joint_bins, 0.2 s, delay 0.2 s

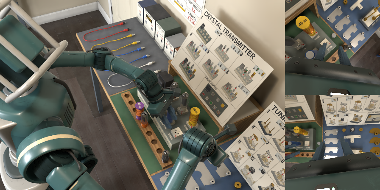R joints 49 56 -16 106 -115 98 14, 519 -360 272, 54 12 -83, 21 -98 0, 48. L joints 68 3 -67 88 -126 80 21, 490 -135 165, 31 -43 -85, -81 -58 -1, 38. Torso joints 365. Base. Camera 118 -671 1080, 27 59 -76, 91 -42 0

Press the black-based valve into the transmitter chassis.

128 128 128 128 128 128 128 111 119 114 120 118 118 121 127 87 128 128 128 128
